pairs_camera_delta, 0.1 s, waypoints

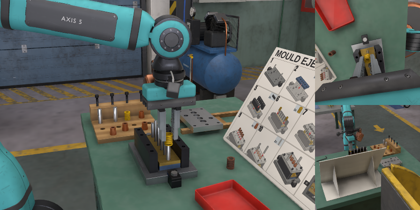R 26 68 776, 1 94 34, -96 10 -27, 18. Camera 431, -1 -94 -34

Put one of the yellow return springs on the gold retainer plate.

position x=+0 y=+4 z=+1 rotation rx=+0.1 ry=+0.1 rz=-0.1 grip=-18
